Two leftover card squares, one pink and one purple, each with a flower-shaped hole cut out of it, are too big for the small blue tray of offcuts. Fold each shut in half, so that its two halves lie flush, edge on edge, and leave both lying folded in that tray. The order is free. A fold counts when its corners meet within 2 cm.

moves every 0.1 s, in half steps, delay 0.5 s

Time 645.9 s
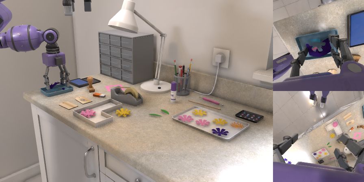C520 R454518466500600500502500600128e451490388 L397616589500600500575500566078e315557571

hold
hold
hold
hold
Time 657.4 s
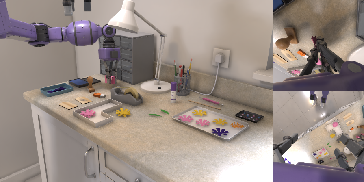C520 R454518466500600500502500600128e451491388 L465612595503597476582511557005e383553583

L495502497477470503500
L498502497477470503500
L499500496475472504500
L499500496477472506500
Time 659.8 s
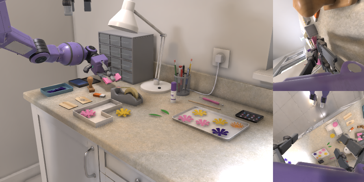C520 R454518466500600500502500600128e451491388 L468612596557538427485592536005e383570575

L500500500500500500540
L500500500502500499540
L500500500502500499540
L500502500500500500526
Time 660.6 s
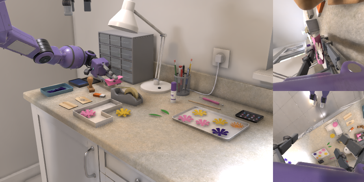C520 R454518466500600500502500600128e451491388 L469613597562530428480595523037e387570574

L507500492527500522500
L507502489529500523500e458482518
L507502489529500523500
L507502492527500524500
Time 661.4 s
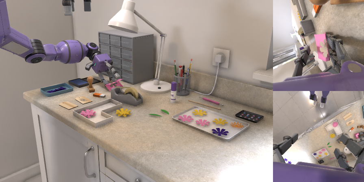C520 R454518466500600500502500600128e451491388 L471613596556550435467586538062e377569577

L487488516517500515500
L484480518517500515500
L487474516520500515500
L490476510521500517500
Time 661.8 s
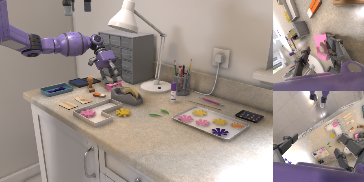C520 R454518466500600500502500600128e451490388 L472614594543575450451567557063e374563580

L495484507523500520500
L495494507526502523500
L493496508527502524500
L495494509527500524500
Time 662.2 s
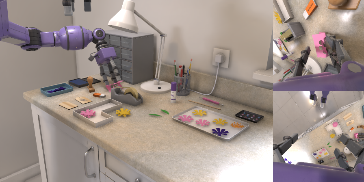C520 R454518466500600500502500600128e451490388 L470612597534586461444552565062e374556583

L493494508529500523500
L495496507527500522500
L497498505517500515500
L498498501
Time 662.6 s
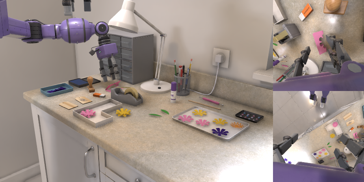C520 R454518465500600500502500600128e451490388 L468608598520595477438531572062e376548585

hold
hold
L491500505500494500462
L483500508500490500460
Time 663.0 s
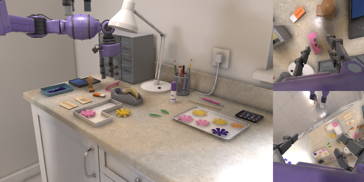C520 R454518465500600500502500600128e451490388 L467607600503600498435504576062e382542585

L487500506499494498460
L494500502
L500500500500500500460
hold
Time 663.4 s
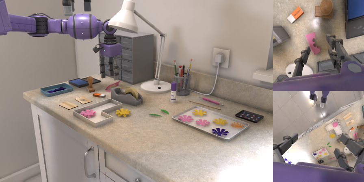C520 R454518466500600500502500600128e451490388 L467607600500600500435500576062e384542585

L500500500
L500502500
L505508493
L511516488
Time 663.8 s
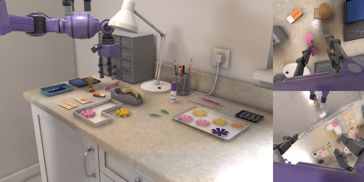C520 R454518466500600500502500600128e451490388 L464607602501600500432501573047e381541586

L516520485
L516518482
L516520482
L513524484
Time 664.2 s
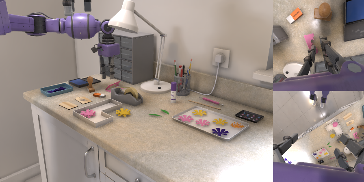C520 R454518466500600500502500600128e451490388 L464607601501600500432501573020e381541586

L510528487
L511528488
L509524493
L505522493
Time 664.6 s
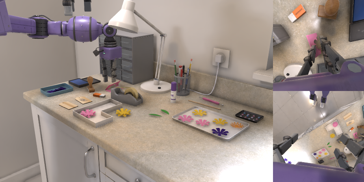C520 R454518466500600500502500600128e451490388 L467611598500600500431501573020e384544584

L502520496
L502518499
L502512499
hold
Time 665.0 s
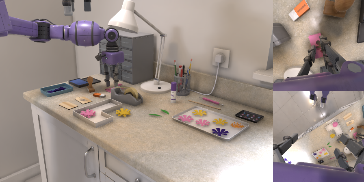C520 R454518466500600500502500600128e451490388 L470616595500600500432501573020e386548583

L500496500
L500482500498500501540
L502472503
L502470503500504500540
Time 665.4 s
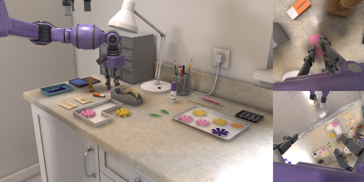C520 R454518465500600500502500600128e451490388 L471620595501600500432501573020e387551582

L500482503500530500540
L501494502500558500540
L501502502500582500540
L500500500499596498540
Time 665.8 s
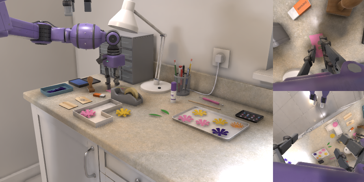C520 R454518466500600500502500600128e451491388 L471619595500600499432500573020e388550582

L500498500499602498540
L500500500500604500532
L500500500500602500500
L500500500500594500500
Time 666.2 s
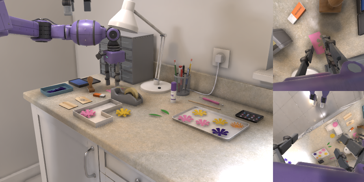C520 R454518465500600500502500600128e451490388 L471614595500600500444500583037e388548583

L500500500500572500500
L500500500500548500500
L500500500500524500500
L500500500500508500500
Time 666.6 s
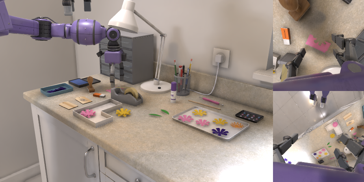C520 R454518465500600500502500600128e451490388 L471614595500600499522501598102e388546583

hold
hold
L500502500
L499516498500496500500
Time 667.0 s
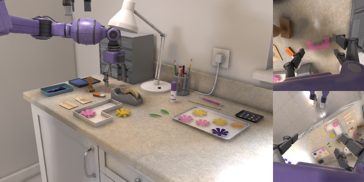C520 R454518466500600500502500600128e451490388 L471615595500600499570501571102e388545583

L498530497502494499500
L499538498
L502534499500498500500
L500526500
L500518500
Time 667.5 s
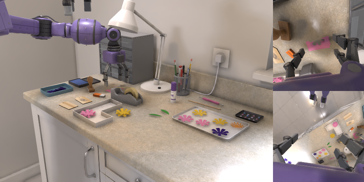C520 R454518466500600500502500600128e451490388 L471615595500600499573501568102e388545583

L499514498
L499512498
L500510500
L500508500501500502490
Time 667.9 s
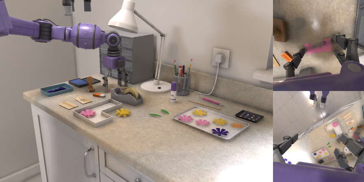C520 R454518466500600500502500600128e451490388 L471622595500600500571500571102e388548582

L500508500501500502490
L500508500500500500490
L500506500
L498510501500500500481
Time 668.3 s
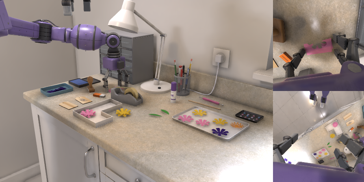C520 R453518465500600501502499600128e451491388 L471622595500600500571500571103e388549582

L498510501
hold
L497514500
L497512500
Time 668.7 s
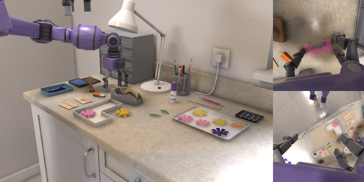C520 R454518465500600500502500600128e451491388 L471622595500600500571500571098e388549582

hold
hold
L498492501
L495470504
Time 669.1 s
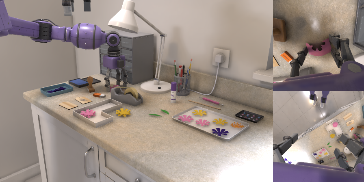C520 R454518465500600501502499600128e451491388 L471621595500600500571500571080e388548582

L492444506
L482428507500502500500
L469420507
L456418509498502501500
L440428505
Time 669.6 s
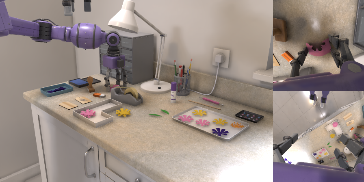C520 R454518466500600500502500600128e451491388 L471620595500600500571500571079e388548583

L428442496498502501500e427452515
L417458489e416492511
L406474488500502503500e408516507
L400486488500502503500
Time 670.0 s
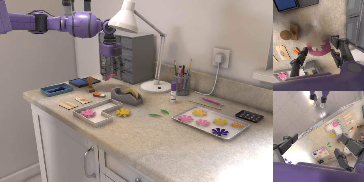C520 R454518465500600500502500600128e451490388 L466604596500600500571499570079e383538586

L395500487498502501500
L392512487498502501500
L393520485500502503500
L398530487
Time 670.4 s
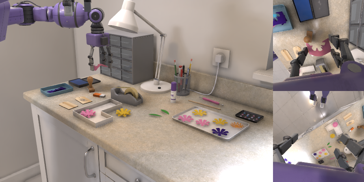C520 R454518465500600500502500600128e451491388 L450592595501600500573499569079e368529589

L402538489500502503500
L410540493
L424540494
L441538496498502501500
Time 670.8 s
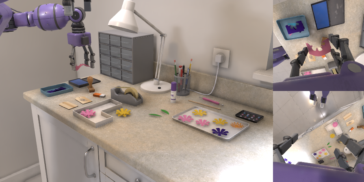C520 R454518466500600500502500600128e451491388 L427592592501600500574499567079e345536587

L455534498
L468532498
L476530499
L484522500
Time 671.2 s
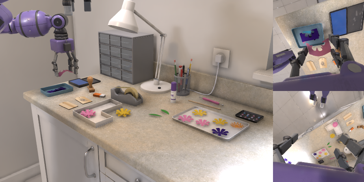C520 R454518466500600500502500600128e451491388 L407600589500600501575499567079e325543581

hold
hold
hold
hold
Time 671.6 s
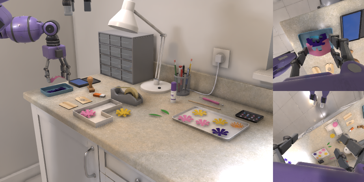C520 R454518466500600500502500600128e451491388 L398607589500600500575500566079e315546575

L503512500501502502500
L503524500
L502528499
L500528500
L500526500
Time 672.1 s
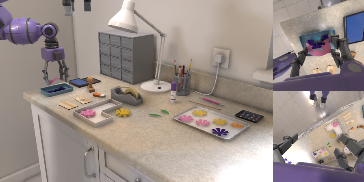C520 R454518466500600500502500600128e451491388 L397609589500600500575500566079e314547574

L500520500499500498520
L500510500
hold
L500500500
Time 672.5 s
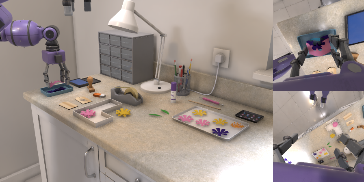C520 R454518466500600500502500600128e451491388 L397613589499600500576500565079e314548574

hold
hold
hold
hold
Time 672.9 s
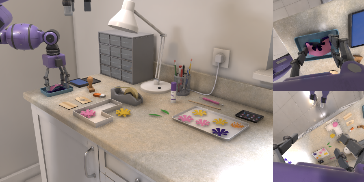C520 R454518466500600500502500600128e451491388 L397617589500600500576500565080e314550574

hold
L500486500500500500503
L500470500
L496454495
L493444488501500502513
L488434479
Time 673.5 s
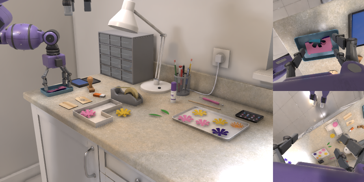C520 R454518466500600500502500600128e451491388 L397617589500600500576500565099e314550573

L483428473500500500518
L479430468
L479434468498500501508
L482444471
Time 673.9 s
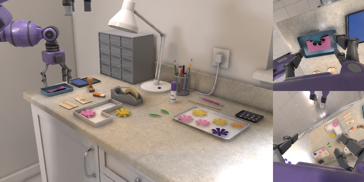C520 R454518466500600500502500600128e451491388 L397611588500600500576500565102e314548574

L483456475
L487466480
L490472485
L495484491
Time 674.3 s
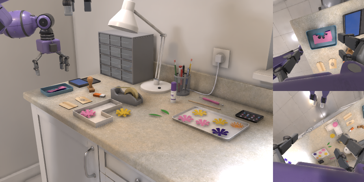C520 R454518466500600500502500600128e451491388 L393596583500600501576499565127e310543573

L498494497
hold
hold
hold
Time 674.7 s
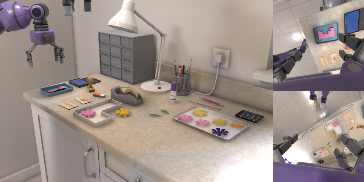C520 R454518466500600500502500600128e451491388 L390586577500600501576500565128e307540572

hold
hold
hold
hold
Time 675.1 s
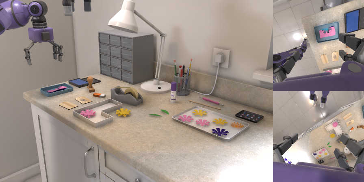C520 R454518466500600500502500600128e451491388 L389584576500600501576500565128e307539572

hold
hold
hold
hold
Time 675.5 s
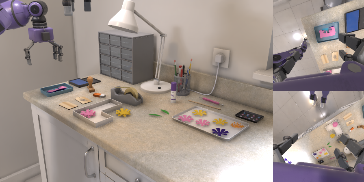C520 R454518466500600500502500600128e451491388 L389584576499600500576500565128e307539572

hold
hold
hold
hold
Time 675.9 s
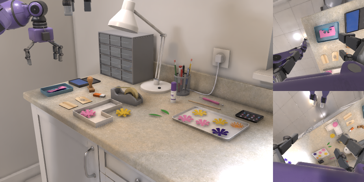C520 R454518466500600500502500600128e451491388 L389584576499600500576500565128e307539572

done
